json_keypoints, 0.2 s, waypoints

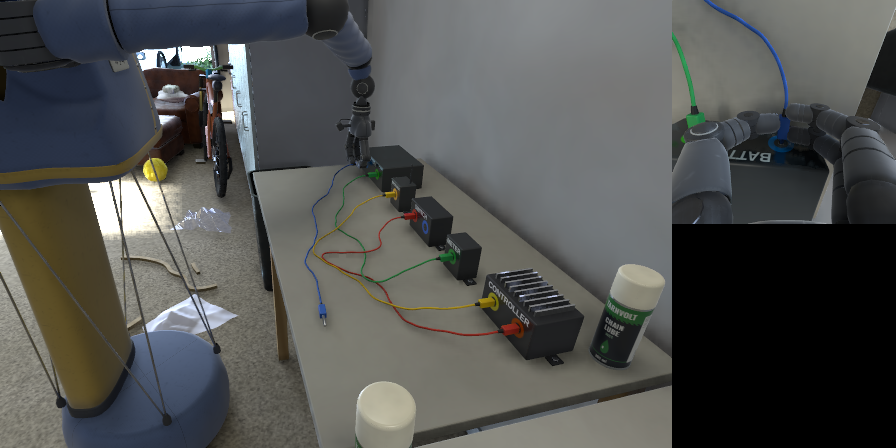R 766 249 37, -3 -1 -100, -23 97 0, 5, tips 0 -15 158, 15 11 159, -15 14 159. Base. Camera 583 -1172 571, 7 88 -47, 100 -7 1
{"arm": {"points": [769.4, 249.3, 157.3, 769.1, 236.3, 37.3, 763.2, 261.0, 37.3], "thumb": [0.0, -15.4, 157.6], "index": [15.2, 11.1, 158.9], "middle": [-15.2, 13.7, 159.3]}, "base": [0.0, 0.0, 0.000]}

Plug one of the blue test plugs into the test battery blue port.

{"arm": {"points": [777.1, 250.1, 158.3, 776.2, 239.9, 38.3, 771.6, 259.3, 38.4], "thumb": [0.0, 0.6, 147.3], "index": [15.2, -1.6, 151.6], "middle": [-15.2, -1.0, 151.9]}, "base": [-0.1, 0.0, 0.000]}
